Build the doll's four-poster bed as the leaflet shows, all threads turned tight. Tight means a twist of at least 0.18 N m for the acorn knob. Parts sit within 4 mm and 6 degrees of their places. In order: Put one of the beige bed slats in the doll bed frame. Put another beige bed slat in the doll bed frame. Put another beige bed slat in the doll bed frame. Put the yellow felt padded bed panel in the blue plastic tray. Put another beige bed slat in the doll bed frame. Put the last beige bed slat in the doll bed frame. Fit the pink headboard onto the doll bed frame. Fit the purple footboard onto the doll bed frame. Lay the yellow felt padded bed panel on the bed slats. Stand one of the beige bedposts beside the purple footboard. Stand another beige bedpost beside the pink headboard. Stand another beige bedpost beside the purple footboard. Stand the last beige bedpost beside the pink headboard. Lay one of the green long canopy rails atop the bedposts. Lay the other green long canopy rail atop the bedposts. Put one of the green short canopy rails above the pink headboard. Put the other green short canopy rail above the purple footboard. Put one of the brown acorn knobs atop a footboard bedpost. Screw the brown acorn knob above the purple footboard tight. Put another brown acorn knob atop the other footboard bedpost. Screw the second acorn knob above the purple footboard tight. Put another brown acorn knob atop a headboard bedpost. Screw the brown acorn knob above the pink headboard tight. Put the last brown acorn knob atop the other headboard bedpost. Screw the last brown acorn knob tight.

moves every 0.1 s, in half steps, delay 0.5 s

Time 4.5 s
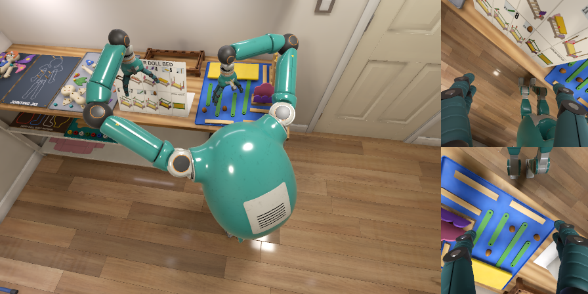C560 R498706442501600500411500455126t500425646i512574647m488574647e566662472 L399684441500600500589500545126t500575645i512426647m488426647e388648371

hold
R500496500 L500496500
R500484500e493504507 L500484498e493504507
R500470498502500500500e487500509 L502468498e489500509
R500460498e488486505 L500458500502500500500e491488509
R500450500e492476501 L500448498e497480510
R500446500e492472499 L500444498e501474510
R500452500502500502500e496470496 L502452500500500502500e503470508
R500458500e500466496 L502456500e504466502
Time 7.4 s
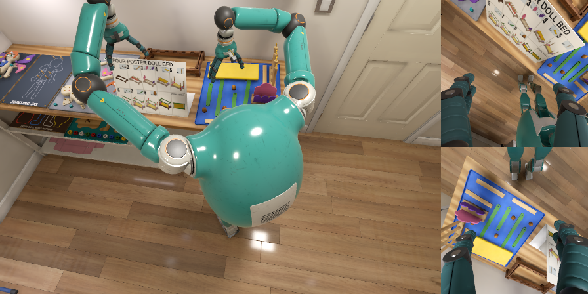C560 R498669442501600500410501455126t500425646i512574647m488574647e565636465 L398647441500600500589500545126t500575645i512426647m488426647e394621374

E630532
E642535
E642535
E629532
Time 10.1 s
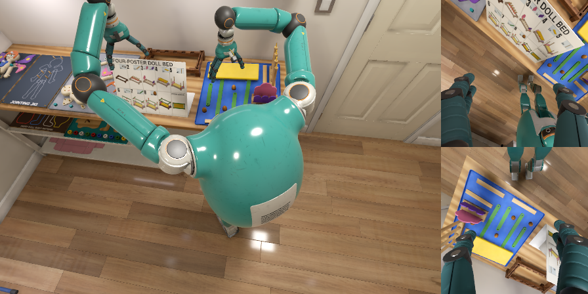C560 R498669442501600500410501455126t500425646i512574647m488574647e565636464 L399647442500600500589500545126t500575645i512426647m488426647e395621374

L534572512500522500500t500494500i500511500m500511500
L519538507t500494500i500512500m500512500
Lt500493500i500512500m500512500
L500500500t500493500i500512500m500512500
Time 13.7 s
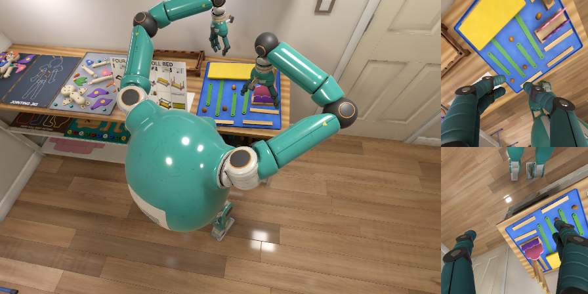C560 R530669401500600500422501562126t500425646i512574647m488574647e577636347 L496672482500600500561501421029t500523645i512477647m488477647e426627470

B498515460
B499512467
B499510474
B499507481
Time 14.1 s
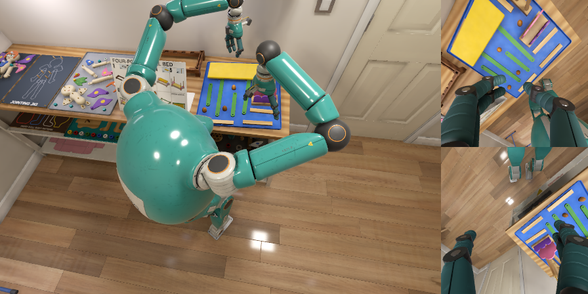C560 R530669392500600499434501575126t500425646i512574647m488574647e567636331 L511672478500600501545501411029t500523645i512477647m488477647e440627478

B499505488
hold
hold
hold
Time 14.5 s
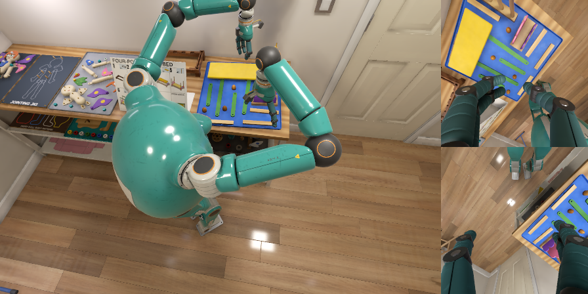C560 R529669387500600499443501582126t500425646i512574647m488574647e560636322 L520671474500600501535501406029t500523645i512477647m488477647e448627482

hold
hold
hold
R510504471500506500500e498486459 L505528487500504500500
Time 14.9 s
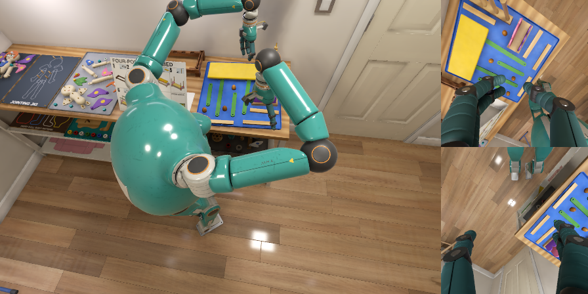C560 R529669385500600499446501584126t500425646i512574647m488574647e558636321 L522672473500600501532501405029t500523645i512477647m488477647e450627483

R523510438500512500500e491470411 L513558472500510500500
R535512403501516502500e481474374 L520586455500516500500
R540510381501520502500e472492354 L523600447500518500500
R542514371499522503500e458504349 L524614444500518500500
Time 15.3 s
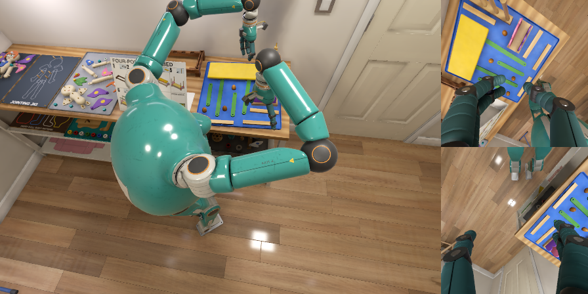C560 R529669385500600499446501584126t500425646i512574647m488574647e558636321 L523672473500600501532501405029t500523645i512477647m488477647e450627483

R542512371500522500500 L526610443500518500500
R544512370500524500500 L524612444500520500500
R544512370498524501500 L524612444499520498500
R538512377498522501500 L524612444499518498500
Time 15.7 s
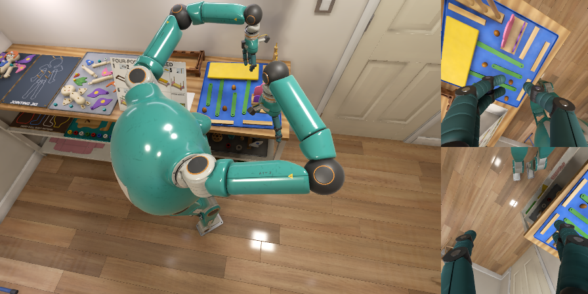C560 R536671366500600500456500590126t500425646i512574647m488574647e554632296 L526689464500600501522501402029t500523645i512477647m488477647e455634483

R534516386499520498500 L524612444500518500500
R525526395499518498500 L525612446500520500500
R515536402497518499500 L522608449501518497500
R503550410498518501500 L518590463501512497500
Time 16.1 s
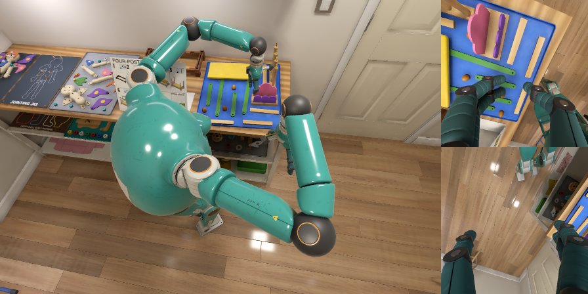C560 R545674338499600500472500596126t500425646i512574647m488574647e537631265 L532713452500600501507501400029t500523645i512477647m488477647e463646480

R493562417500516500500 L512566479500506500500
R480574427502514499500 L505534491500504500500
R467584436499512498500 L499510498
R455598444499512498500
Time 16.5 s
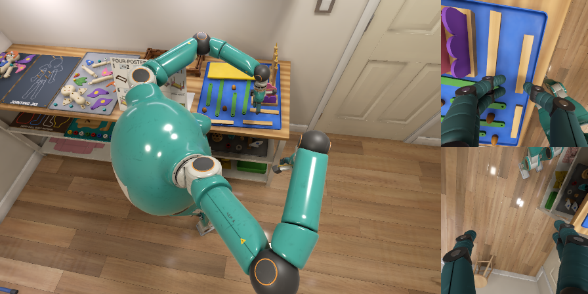C560 R551680315499600500486500599126t500425646i512574647m488574647e514626249 L537738440500600501493501400029t500523645i512477647m488477647e473660473

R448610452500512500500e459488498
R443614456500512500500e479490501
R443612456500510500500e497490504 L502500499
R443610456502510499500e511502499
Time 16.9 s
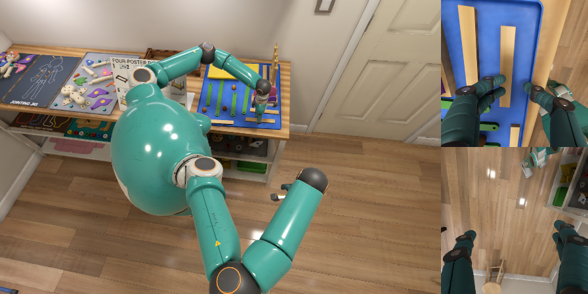C560 R546699297500600499498501600126t500425646i512574647m488574647e497621245 L538747437500600502490502401029t500523645i512477647m488477647e475666469

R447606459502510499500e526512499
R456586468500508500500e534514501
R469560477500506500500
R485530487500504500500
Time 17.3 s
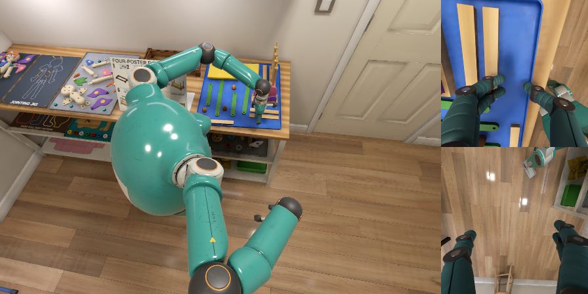C560 R536721287499600499506501600126t500425646i512574647m488574647e492618245 L538747437500600502490502401029t500523645i512477647m488477647e475666469

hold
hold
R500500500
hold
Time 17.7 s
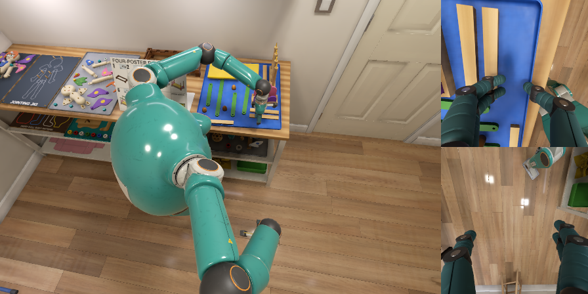C560 R527740280500600500512500599126t500425646i512574647m488574647e498621245 L538747437500600502490502401029t500523645i512477647m488477647e475666469

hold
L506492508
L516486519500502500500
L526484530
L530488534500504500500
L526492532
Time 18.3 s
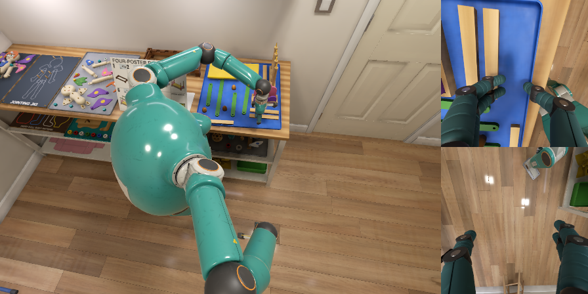C560 R526741279500600500513500599126t500425646i512574647m488574647e498621245 L538747437500600502490502401029t500523645i512477647m488477647e475666469

L520500524
L514510515500502500500
L508516507
L504512503
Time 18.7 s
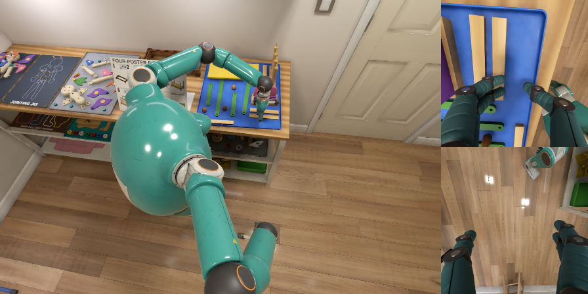C560 R526741279500600500513500599126t500425646i512574647m488574647e498621245 L542744442500600502489502401029t500523645i512477647m488477647e476665468

hold
hold
hold
L500514500
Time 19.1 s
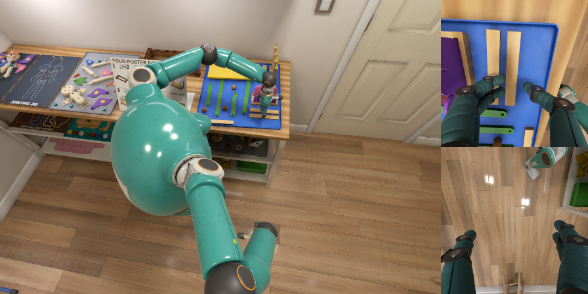C560 R526741279500600500513500599126t500425646i512574647m488574647e499621245 L546745447500600501487501401029t500523645i512477647m488477647e478666466

L500526500
L500524500
L500514500
L498506492
L498502486
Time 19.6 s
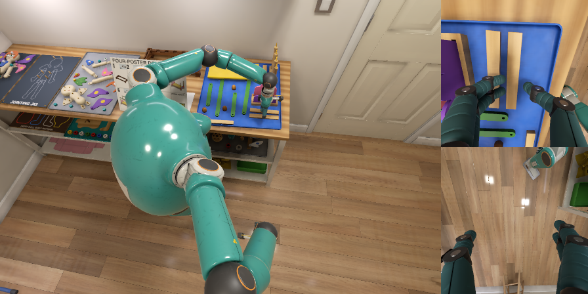C560 R526741279500600500513500599126t500425646i512574647m488574647e498621245 L546746447500600501487501401029t500523645i512477647m488477647e478667466

L498500481
L498500481
L498500487
hold
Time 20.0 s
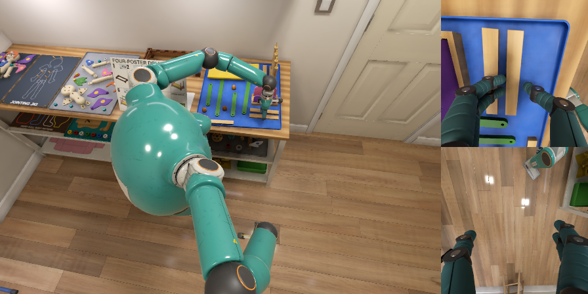C560 R526741279500600500513500599126t500425646i512574647m488574647e498621245 L546751446500600501487501401029t500523645i512477647m488477647e478669465

L500500504
L501498511
L501500511
hold
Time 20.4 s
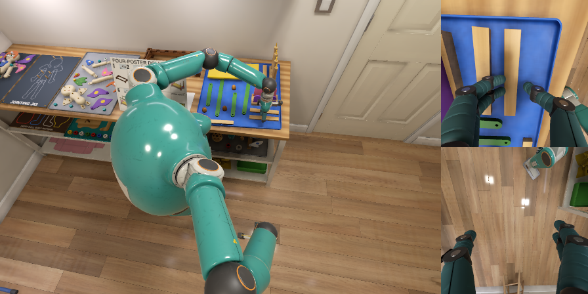C560 R526741279500600500513500599126t500425646i512574647m488574647e498621245 L546751443500600501487501401029t500523645i512477647m488477647e478669465

hold
hold
L502502499
L502506499
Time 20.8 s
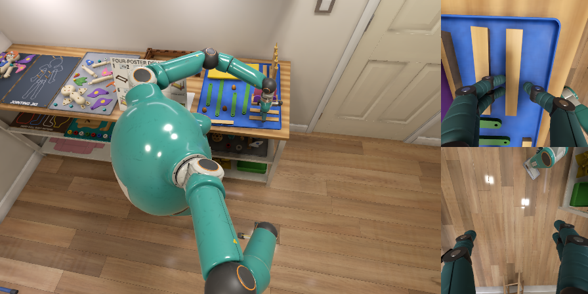C560 R526741279500600500513500599126t500425646i512574647m488574647e498621245 L546751444500600501487501401029t500523645i512477647m488477647e478669465

L499510498
L500510500
L500510500
L500510500
L500500500
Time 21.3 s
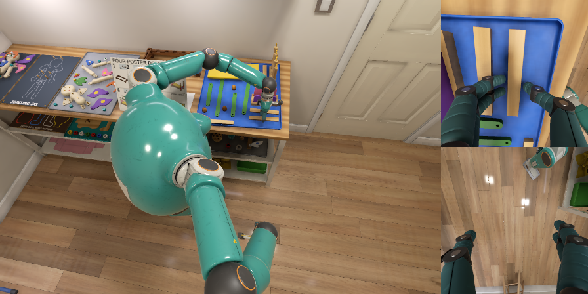C560 R526741279500600500513500599126t500425646i512574647m488574647e498621245 L546751444500600501487501401029t500523645i512477647m488477647e478670465

Lt500501500
L500500500
hold
hold
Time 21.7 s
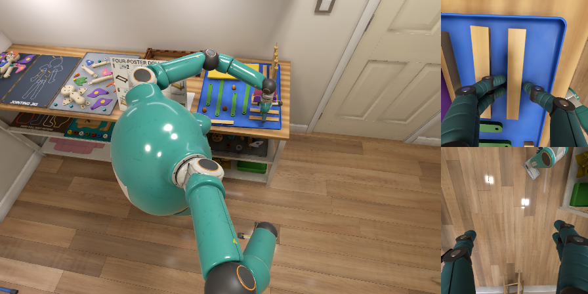C560 R526741279500600500513500599126t500425646i512574647m488574647e498621245 L546753444500600501487501401029t500523645i512477647m488477647e478670464

hold
L500502500499500498500t500496500i500504500m500504500
Li500505500m500505500
Lt500496500
Lt500496500i500505500m500505500
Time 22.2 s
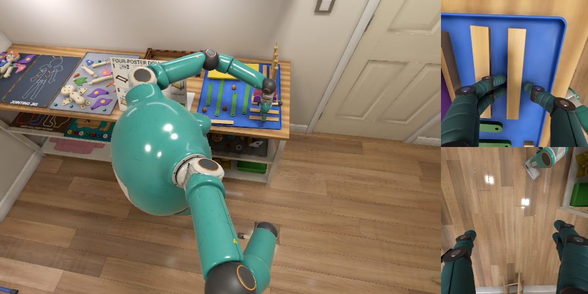C560 R526741279500600500513500599126t500425646i512574647m488574647e498621245 L546753444500600501487501401029t500524645i512477647m488477647e478670464

Lt500498500i500502500m500505500
Lt500501500i500500499m500506500
hold
L499504498500500500500m500507500
Lm500507499
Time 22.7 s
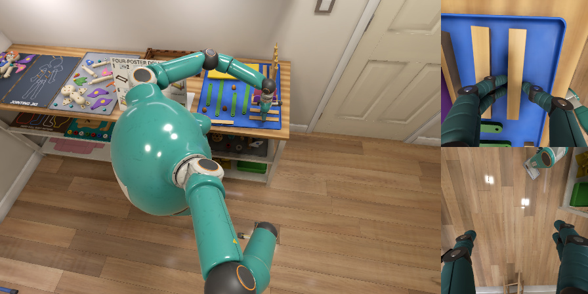C560 R526741279500600500513500599126t500425646i512574647m488574647e499621245 L546753444501600501487501401023t500520645i512481647m488480647e478670465

Li500499501m500507499
L498504496m500503499
Lt500490496i500506498m500510496
Lt500480492i500514495m500517493
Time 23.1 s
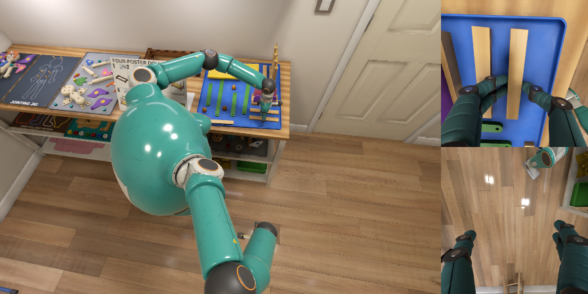C560 R526741279500600500513500599126t500425646i512574647m488574647e499621245 L546752445501600502487502401023t500521646i512481646m488481647e478670465

Lt500474488i500519492m500523490
hold
hold
L489474510500498500500i500518493
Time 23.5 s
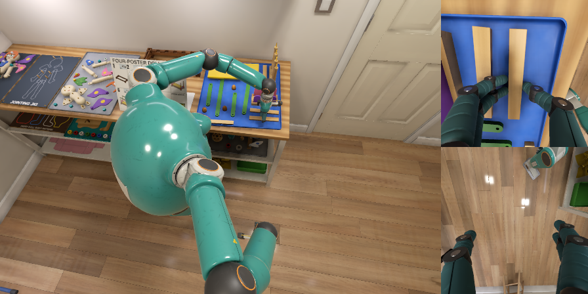C560 R526741279500600500513500599126t500425646i512574647m488574647e499621245 L546752444501600502487502401023t500522646i512480647m488483648e478670465

L475446521499494498500
L455424540501486497500
L435420554501480497500
L423422566499476498500
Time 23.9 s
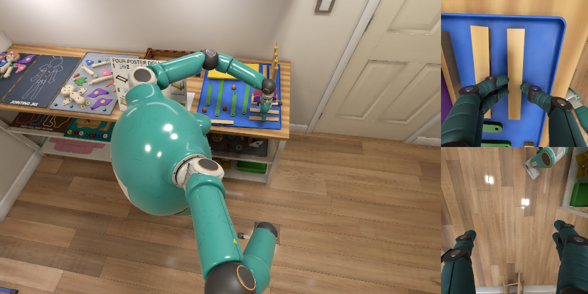C560 R526741279500600500513500599126t500425646i512574647m488574647e498621245 L546753444501600502487502401018t500518644i512483646m488484647e478670465

L418430569498474496500
L411448574498472496500
L407464578499472498500
L404486582499470498500
